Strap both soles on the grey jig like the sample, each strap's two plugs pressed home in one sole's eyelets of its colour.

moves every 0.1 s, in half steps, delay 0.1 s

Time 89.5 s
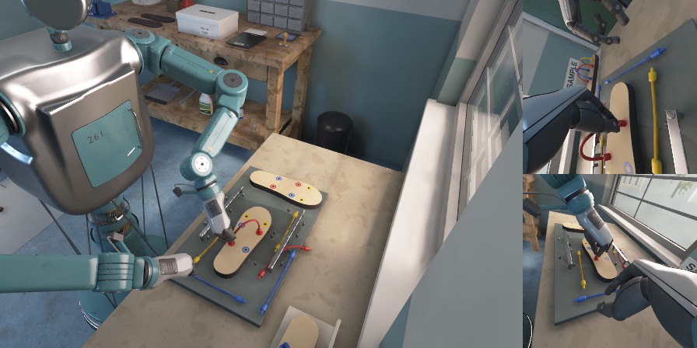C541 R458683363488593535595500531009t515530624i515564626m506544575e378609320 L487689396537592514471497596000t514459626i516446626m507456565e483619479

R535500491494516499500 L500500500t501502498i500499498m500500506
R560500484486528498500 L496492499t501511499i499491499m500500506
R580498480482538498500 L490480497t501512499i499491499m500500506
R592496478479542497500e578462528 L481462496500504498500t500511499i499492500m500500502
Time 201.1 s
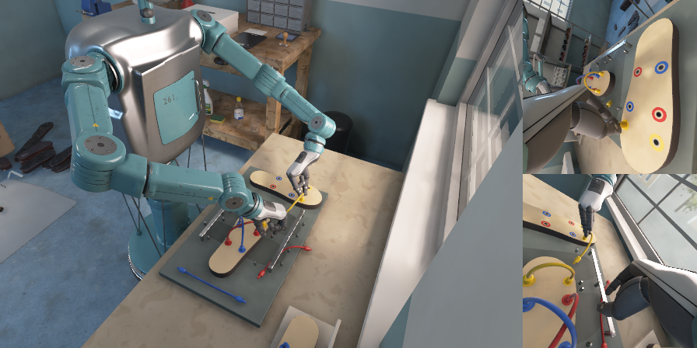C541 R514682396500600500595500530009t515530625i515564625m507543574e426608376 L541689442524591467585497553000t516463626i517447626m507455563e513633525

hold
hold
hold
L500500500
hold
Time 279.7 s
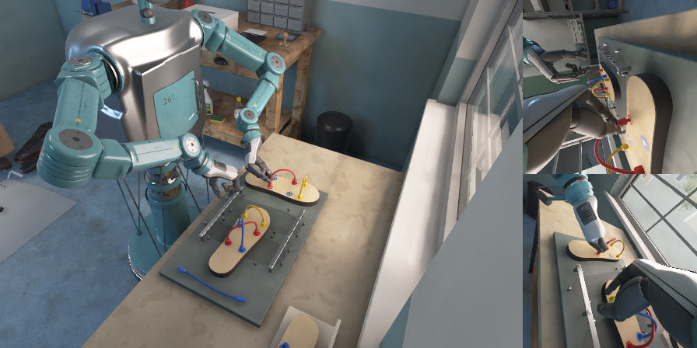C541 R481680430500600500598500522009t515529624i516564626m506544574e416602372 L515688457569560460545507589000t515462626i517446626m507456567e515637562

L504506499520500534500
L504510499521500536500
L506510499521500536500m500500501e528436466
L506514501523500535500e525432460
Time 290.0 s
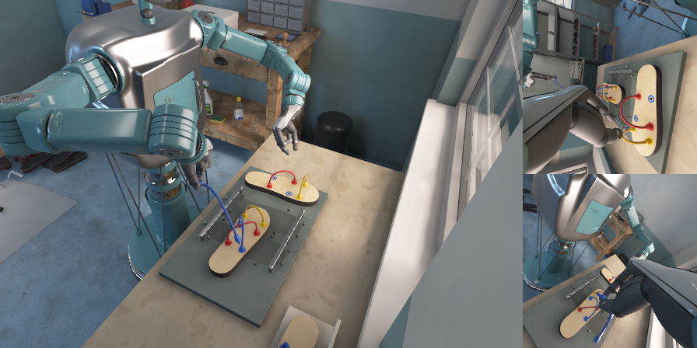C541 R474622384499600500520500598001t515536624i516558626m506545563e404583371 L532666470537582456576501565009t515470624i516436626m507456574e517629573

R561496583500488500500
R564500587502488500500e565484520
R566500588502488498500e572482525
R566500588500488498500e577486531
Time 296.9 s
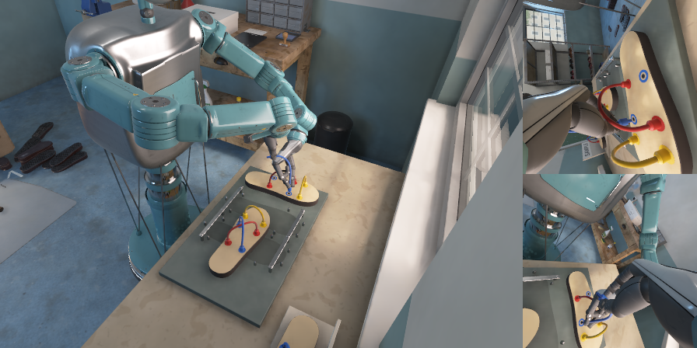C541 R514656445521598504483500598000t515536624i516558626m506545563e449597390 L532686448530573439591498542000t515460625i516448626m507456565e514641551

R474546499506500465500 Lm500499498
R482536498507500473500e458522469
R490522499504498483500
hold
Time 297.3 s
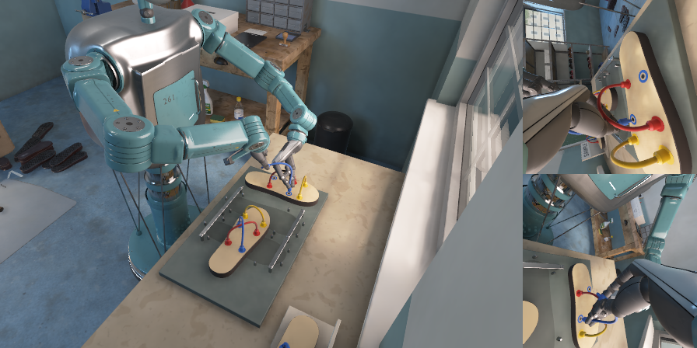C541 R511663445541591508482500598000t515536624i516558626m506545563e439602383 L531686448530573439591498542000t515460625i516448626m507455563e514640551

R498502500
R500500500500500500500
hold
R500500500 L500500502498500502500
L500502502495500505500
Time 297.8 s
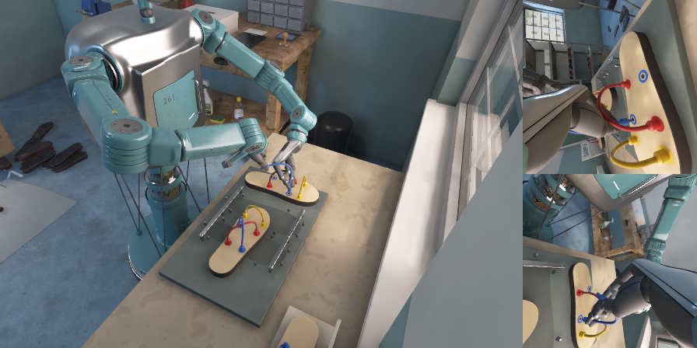C541 R510663445541591508482500598000t515536624i516558626m506545563e439602383 L531686448530573439591498542000t515460625i516448626m507455563e514640551

Rt501509497i501493497m500500499 L502504504489500509500
L502504502489500509500
L502502502491500505500t501487496i502513495
hold
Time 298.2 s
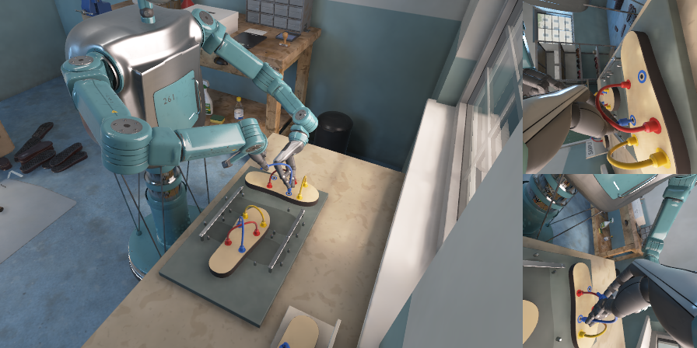C541 R510663445541591508482500598000t516537624i516558626m506545563e439602383 L532686449526570434591506542000t515459625i516448626m507455563e512643551

hold
hold
L500502500
L500504500500500502500
L500506500
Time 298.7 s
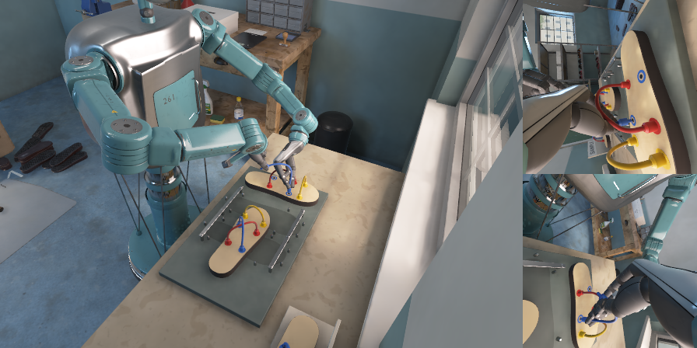C541 R510663445541591508482500598000t516537624i516558626m506545563e439602383 L532686449526570433590507542000t515459625i516447626m507455563e512643551

L500506500
L500508500
L500508500t501489497i502511496
Lt501490497i502510497m500500501
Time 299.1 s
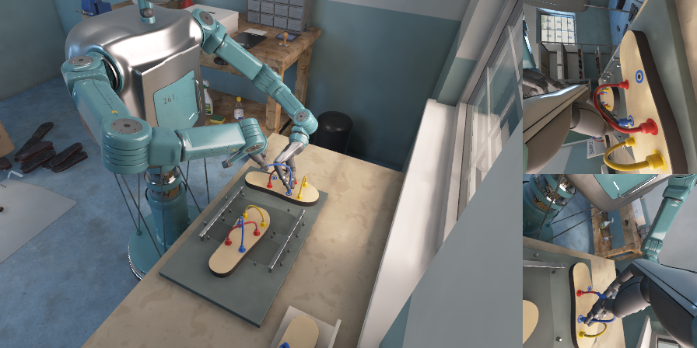C541 R510663445541591508482500598000t516537624i516558626m506545563e439602383 L532687449525570433590507542000t515459625i516447626m507455563e511644551

Lt501489497i502512496
Lt501488496i502513495
Lt501486495i502514495m500500499
Lt502485495i503515494
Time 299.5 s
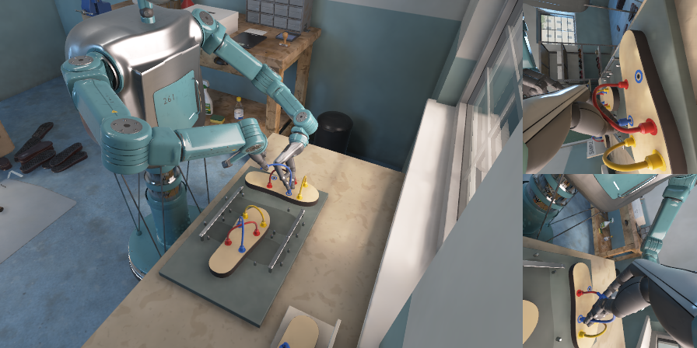C541 R510663445541591508482500598000t516537624i516558626m506545563e439602383 L532688449525570433590507542000t515459625i516447626m507455564e511644551

L500506500506500501500t502481493i504520492
L502506498519500508500t502478492i504522491
L503508496530500510500
L505510495534500512500
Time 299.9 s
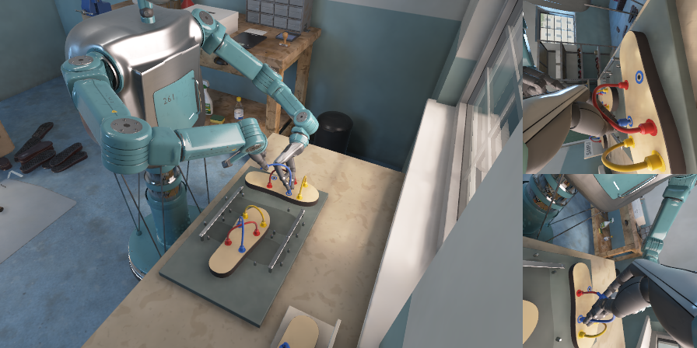C541 R510663445541591508482500598000t516537624i516558626m506545563e439602383 L532688449524574437590507542000t515459625i516448626m507455563e512643549

L504512498536500512500i504521491
L504514499536500514500
L504520499530500510500
L502524502
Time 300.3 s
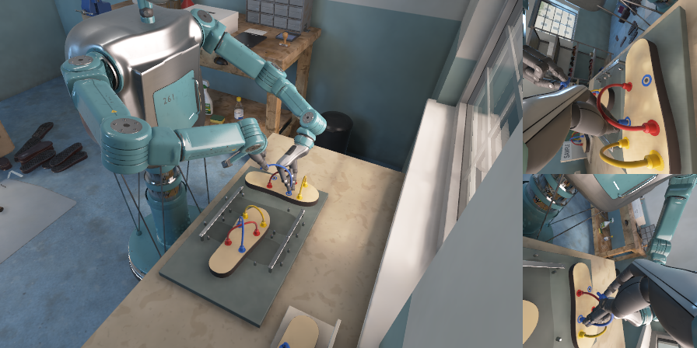C541 R510663445541591508482500598000t516537624i516558626m506545563e439602383 L532689448516589458590505544000t515459625i517449626m507455563e515635536

L501528506
hold
L503526508
hold
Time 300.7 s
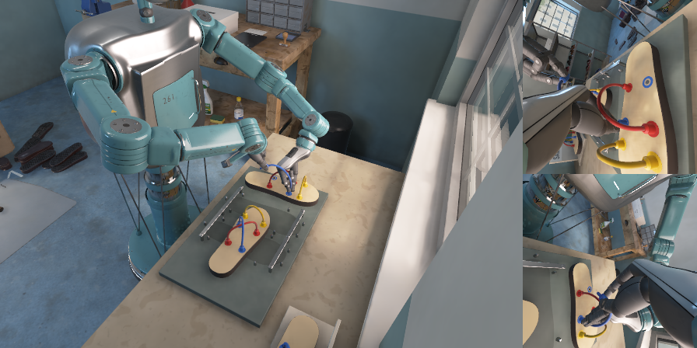C541 R510663445541591508482500598000t516537624i516558626m506545563e439602383 L532690448515591461590505544000t514459625i517449626m507455563e515635535

hold
L502514504
L502508502
L502504502
L500502500e506492501
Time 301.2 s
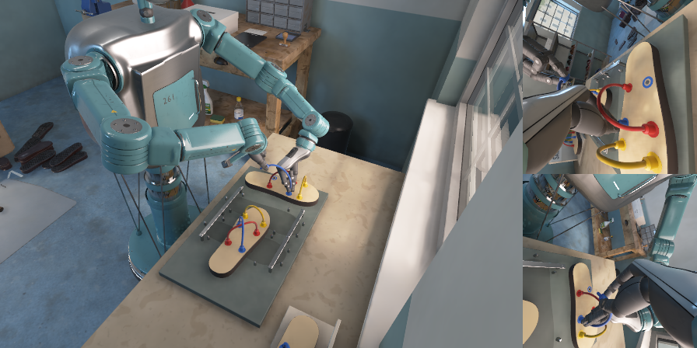C541 R510663445541591508482500598000t516537624i516558626m506545563e439602383 L532690448515591461590504544000t514459625i517449626m507455563e515635535

Le504492501
L502502500
hold
hold
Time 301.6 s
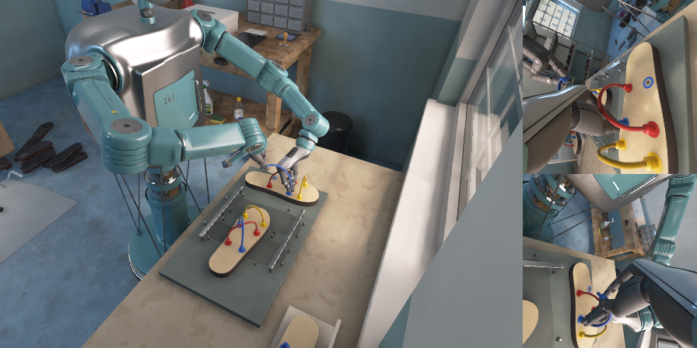C541 R510663445541591508482500598000t516537624i516558626m506545563e439602383 L532690448515591462590504544000t514459625i517449626m507455563e516634535

Lt502481492i503518492m500500501
Lt501493496i501506497m500501505
L500502502t501507499i499493500m500502508
Lt500511500i498488500m500500506
Lt501512500i498488500m500500506
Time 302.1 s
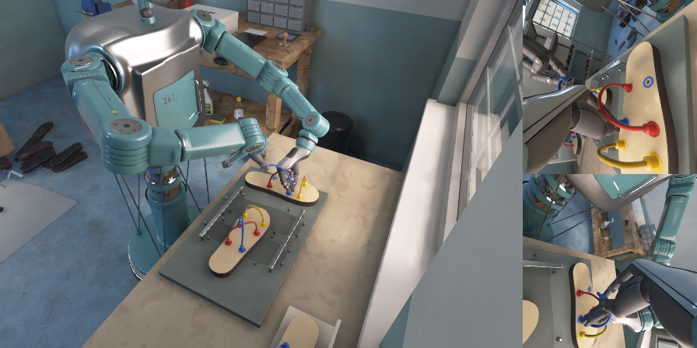C541 R510663445541591508482500598000t516537624i516558626m506545563e439602383 L532690448515591462590504544000t515462624i516445625m507457569e516634535

Lt500508500m500500505
Lt500503500i499497500m500500503
hold
L500494500t500499500i500501500
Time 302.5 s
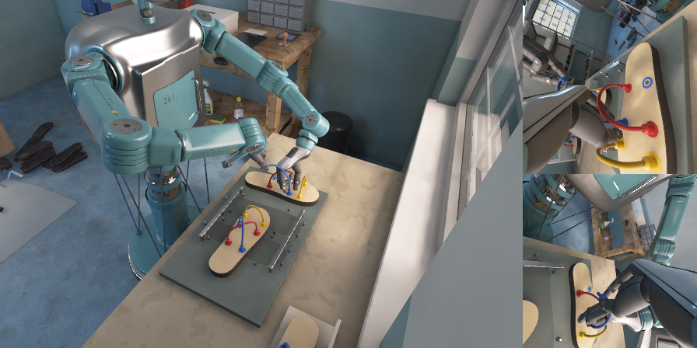C541 R510663445541591508482500598000t516537624i516558626m506545563e439602383 L532690448515591462590504544010t515471625i515435626m507457574e516634535

L499486504
R496504499 L498470512500498500500
R492512499 L499452520500494500500
R481524496 L517440524500480500500
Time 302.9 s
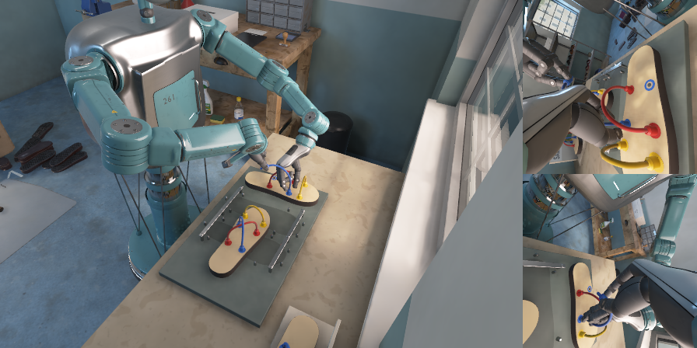C541 R510663445541591508482500598000t516537624i516558626m506545563e439602382 L532687449515591462590504544009t515470625i515436626m507456574e517633537

R467540494500500502500 L543438523500460500500
R459556493501500504500t500506498i501491497 L563444518500448500500
R459574493499500504500i501495499e483528492 L568450513500444502500
R465582494499500504500t499496502i499503502m500498512e492530499 L558460509500452502500
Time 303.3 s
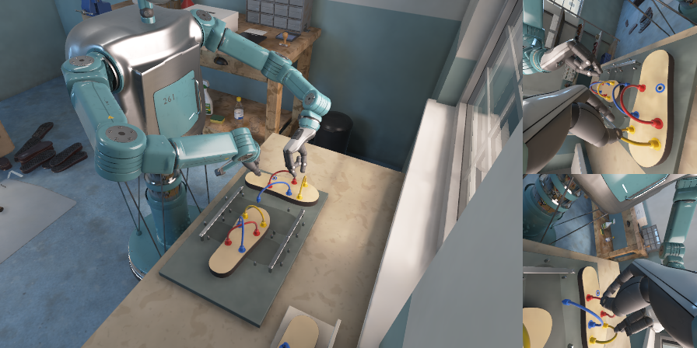C541 R503673444540591508482499598000t516541622i517553624m506545562e435607380 L541673454525591468573504568009t515470624i515436626m507456574e521627549

R481556496t499499502i500500502e496526502 L531478506500474500500
R496522499t500501501i500498501
Rt500504500i501496499m500501503
R500500500500500502500t500502499i501495498 L500502500
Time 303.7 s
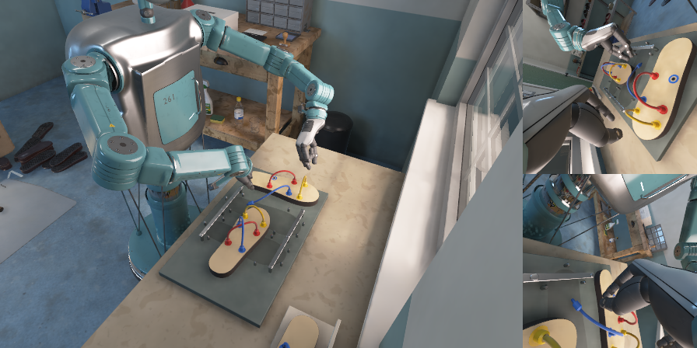C541 R500683443539592507482500598000t515540624i516553626m506543574e434611380 L548669456530591473560504580009t515470624i515436626m507456574e522626551

Rt500505499i501493498m500500498
Rt500504499i500495499m500500497
Rt500503499
Rt500499499i500501499 L500500500
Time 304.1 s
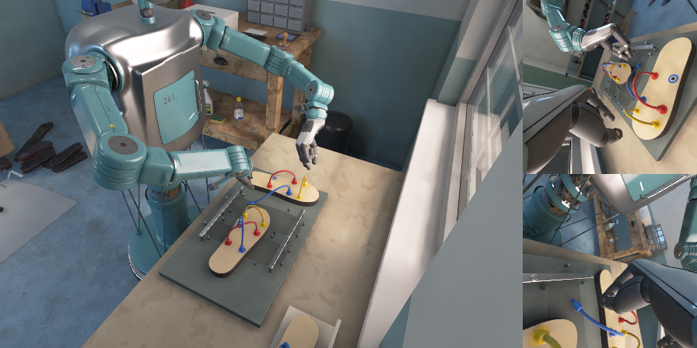C541 R500683443538592507482500598000t515540624i517552626m506543573e434611380 L548669456530591473560504580009t515470624i515436626m507456574e522626551

Rt500493500i499508500m500500502
Rt500491500i498514501m500500503
Rt500492500i499511499
hold
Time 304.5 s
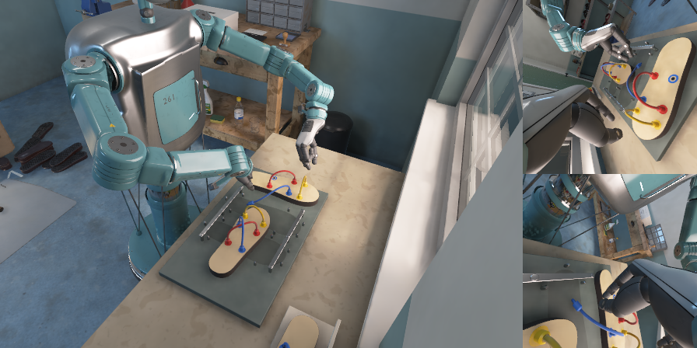C541 R500683443538592507482500598004t515533624i515560626m506543574e434611380 L548669456530591473560504580009t515470624i515436626m507456574e522626551

hold
hold
R498498500
R496494499
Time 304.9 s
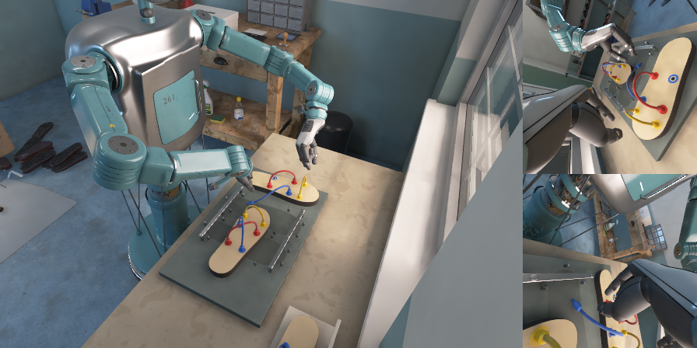C541 R500682443538592507482499598008t515530624i516563625m506544575e434611380 L548669456530591473560504580009t515470624i515436626m507456574e522626551

R494486499
R492478499
R492474497
R490474497
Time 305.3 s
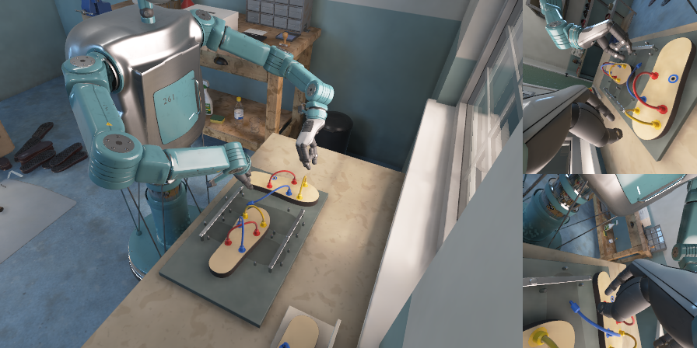C541 R498678443538592507482500598008t515530624i516563625m506544575e432608379 L548669456530591473561504580009t515470624i515436626m507456574e522626551

R492480499
R496488501
hold
hold
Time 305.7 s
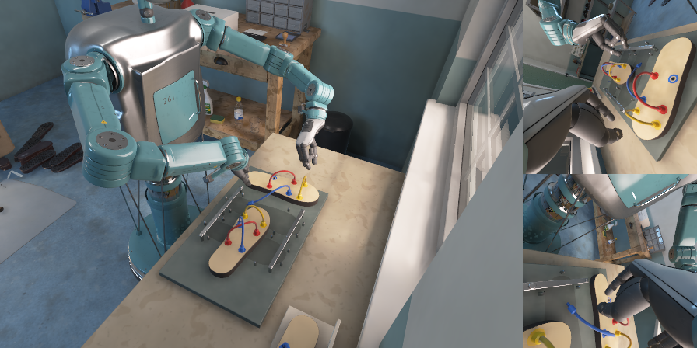C541 R497676443538592507482500598008t515530624i516563625m506544575e431607378 L548669456530591473560504580009t515470624i515436626m507456574e522626551

R503500496500512502500
R507500493501528504500
R511498491499542506500e502466498
R515498488499550508500e508452501
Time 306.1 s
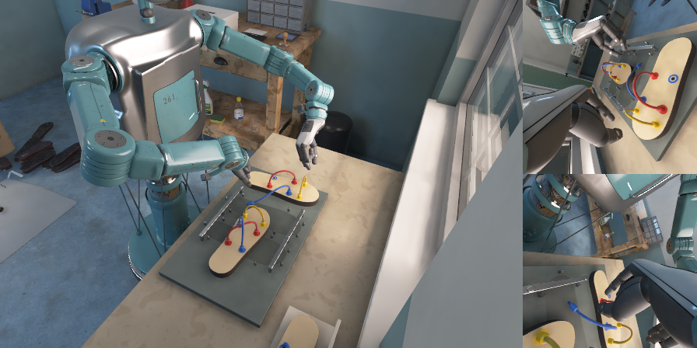C541 R498676441536593500500500600008t515530624i516563625m506544575e431604378 L548669456530591473560504580009t515470624i515436626m507456574e522626551

R517498488501554508500
R516498486501556510500
R514498486503556510500e509474505
R514498486505558509500e496506497
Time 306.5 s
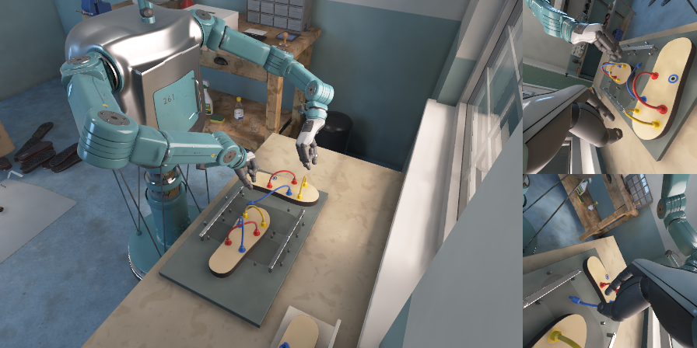C541 R501675438529595489533501594008t515530624i516563625m506544575e433596379 L548669456530591473560504580009t515470624i515436626m507456574e522626551

R516498486505558507500e489532493
R518496484505558507500e491536495
R518498484505556505500e496534499
R516498486507552505500
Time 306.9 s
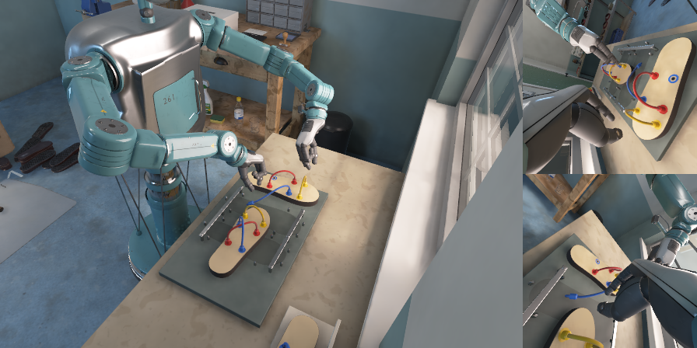C541 R504675434516597483571500570008t515530624i516563625m506544575e432601378 L548669456530591473560504580009t515470624i515436626m507456574e522626551

R513498488504538503500
R507500493502524502500
R504500498502512500500
hold
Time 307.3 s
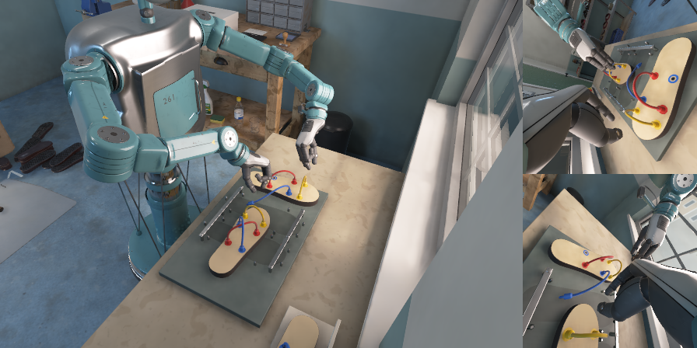C541 R506675433511598483584500554008t515530624i516563625m506544575e432604378 L548669456530591473560504580009t515470624i515436626m507456574e522626551

hold
hold
R501506508501490510500
R506510515501478522500
R513512521500468532500
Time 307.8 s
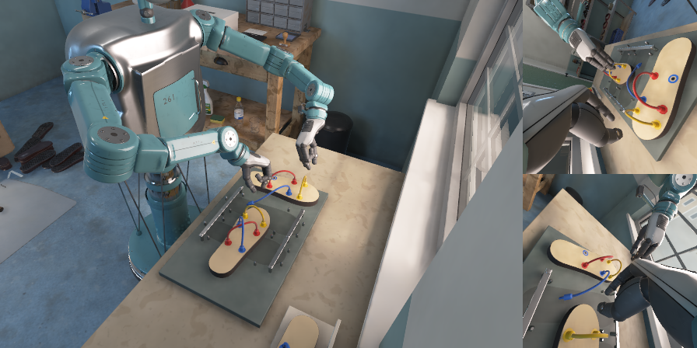C541 R506676434508598484581503558008t515530624i516563625m506544575e436602380 L548669456530591473560504580009t515470624i515436626m507456574e522626551

R517514526501464538500
R518516530497462543500
R514520532495460541500
R505528526496466535500
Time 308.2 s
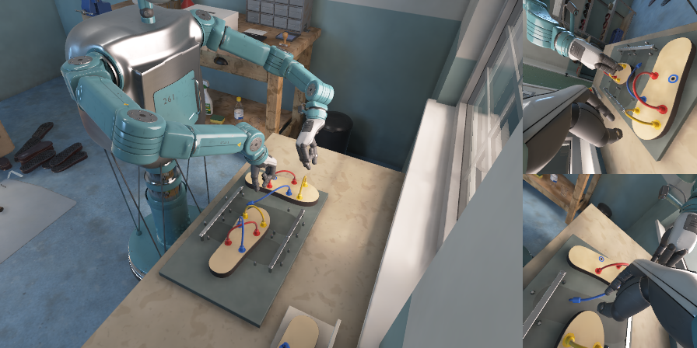C541 R508679439485597481560525576008t515530624i516563625m506544575e450601392 L548669456530591473560504580009t515470624i515436626m507456574e522626551

R500536514497476525500
R496534502498486512500
R496524499
R496512499498500500500
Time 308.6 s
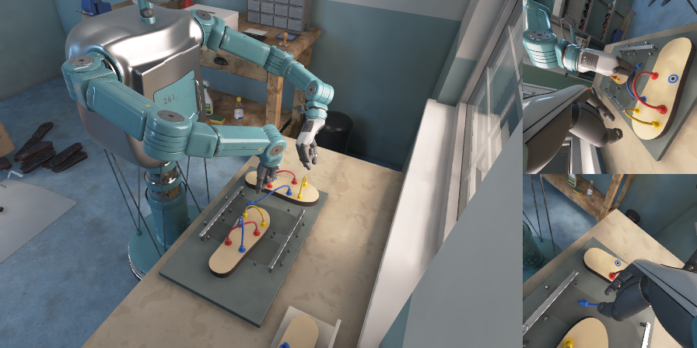C541 R508685441473593476543534584008t515530624i516563625m506544575e455607398 L548669456530591473560504580009t515470624i515436626m507456574e522626551

R498504498
hold
R500500500500500500500
R500500500
R496510499500498498500
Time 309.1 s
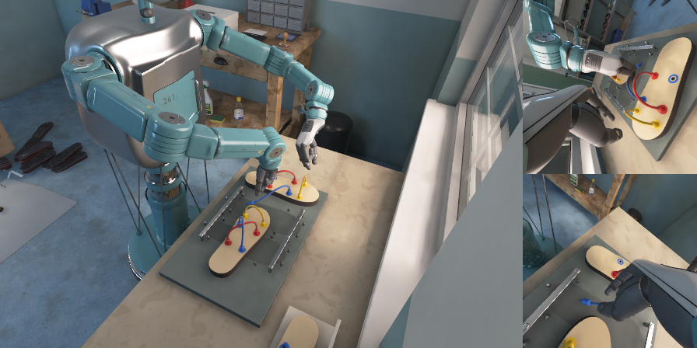C541 R508686441473593475543535583008t515530624i516563625m506544575e455607398 L548669456530591473560504580009t515470624i515436626m507456574e522626551

R489526493497494494500
R485536490497494494500
R486540488498496496500
R491534491500498498500
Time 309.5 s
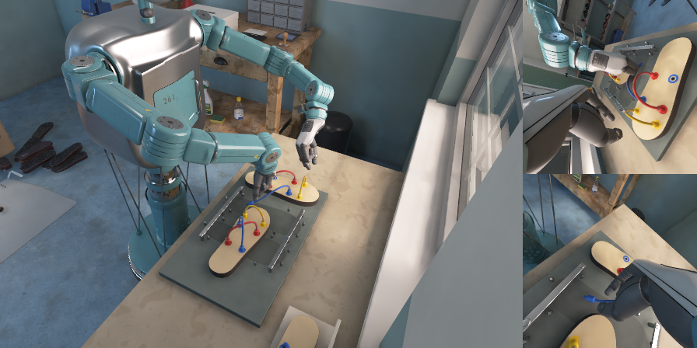C541 R505692439477594473542534584008t515530624i516563625m506544575e454609397 L548669456530591473561504580009t515470624i515436626m507456574e522626551

R495522495
R498512496
hold
hold
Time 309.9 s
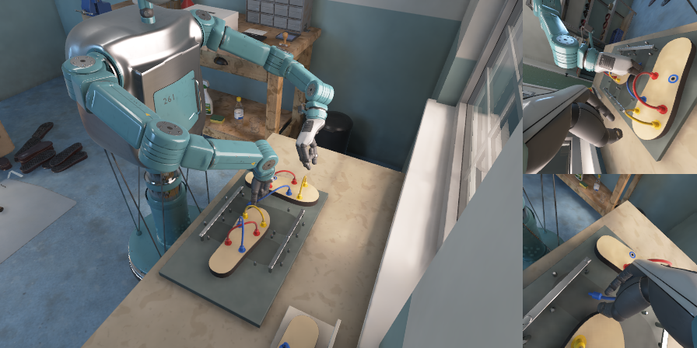C541 R504696438478594473541534584008t515530624i516563625m506544575e453612396 L548669456530591473560504580009t515470624i515436626m507456574e522626551

hold
R500500500t500505500i500497500
R500502500
hold
Rt500504500i500497500
Rt500504500i500497500
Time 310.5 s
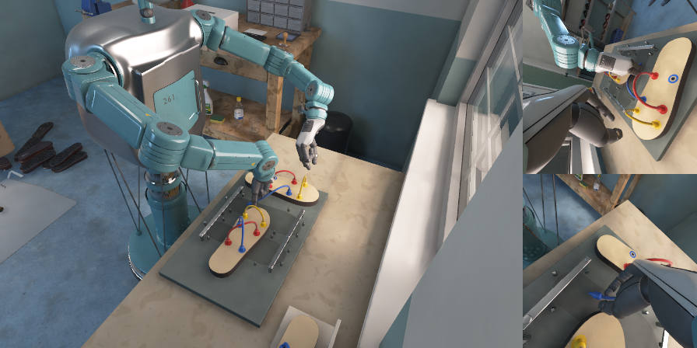C541 R504696438478594473541534584003t515534624i516561625m506544575e453612396 L548669456530591473560504580009t515470624i515436626m507456574e522626551

Ri500497500
Rt500504500i500496500
Rt500504500
Rt500504500i501496500
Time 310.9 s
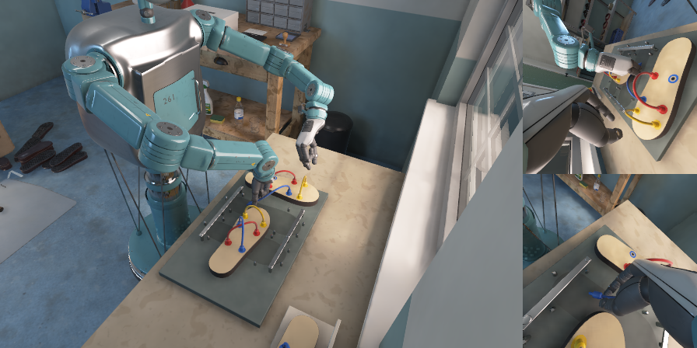C541 R504696438478594473541534584000t515538624i516557625m506544575e453612396 L548669456530591473560504580009t515470624i515436626m507456574e522626551

Rt500505500i501495500
Rt500507500i501494500
Rt500508499i501493499
Rt500507498i501494498
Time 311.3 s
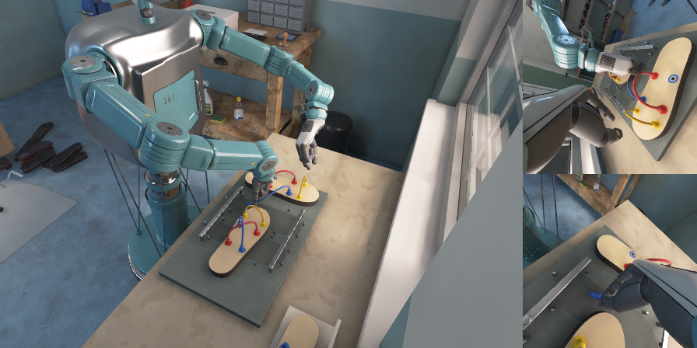C541 R504696438478594473541534584000t515539626i516556627m506544575e453612396 L548669456530591473560504580009t515470624i515436626m507456574e522626551

Rt501512496i502488496m500500498
Rt501518495i502485495m500500497
Rt500520494i502485495m500500497
Rm500500497
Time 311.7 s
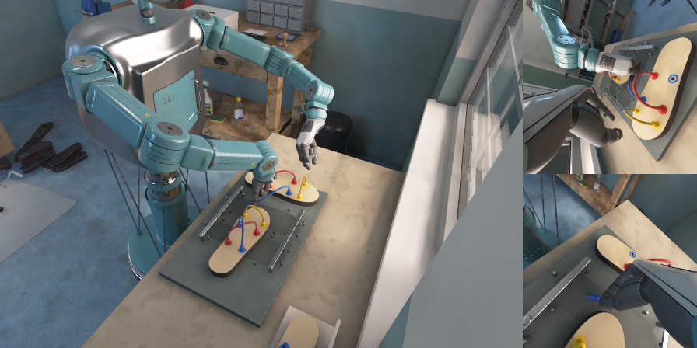C541 R504696438478594473541534584000t516538626i517552626m506544573e453612396 L548669456530591473560504580009t515470624i515436626m507456574e522626551

Rm500500497
Rt500517495i502486495m500500497
Rt500513496i502490497m500500497
Rt500512497i502490497m500500497
